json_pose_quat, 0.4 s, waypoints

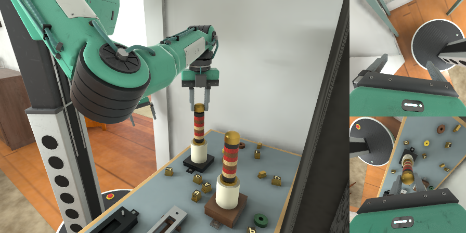R 458 -107 1005, 0 -1 -100, 100 8 0, 34. L 166 264 777, 29 -28 -92, -88 -46 -14, 110. Base. Camera 451 -747 1254, -11 91 -40, 99 10 -3
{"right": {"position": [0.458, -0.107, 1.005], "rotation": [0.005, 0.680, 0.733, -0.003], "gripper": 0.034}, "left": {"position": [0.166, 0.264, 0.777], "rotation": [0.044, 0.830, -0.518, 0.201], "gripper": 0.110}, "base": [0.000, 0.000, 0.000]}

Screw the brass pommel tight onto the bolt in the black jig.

{"right": {"position": [0.458, -0.105, 1.003], "rotation": [0.005, 0.717, 0.697, -0.004], "gripper": 0.000}, "base": [0.000, 0.000, 0.001]}
